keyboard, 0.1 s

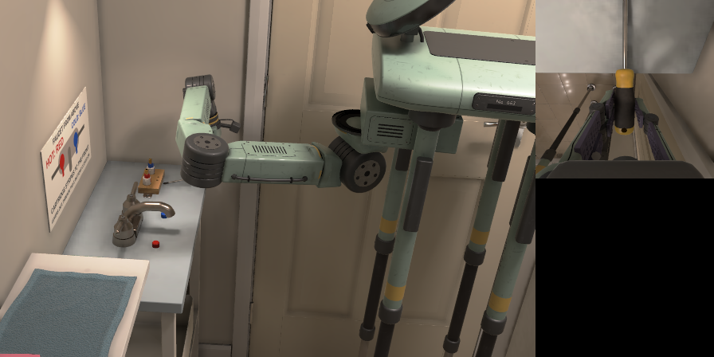R -81 900 1624, 21 98 -1, 2 0 100, 31. Camera 954, 3 49 87, 100 -6 0

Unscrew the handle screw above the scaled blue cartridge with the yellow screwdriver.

> a1 x12
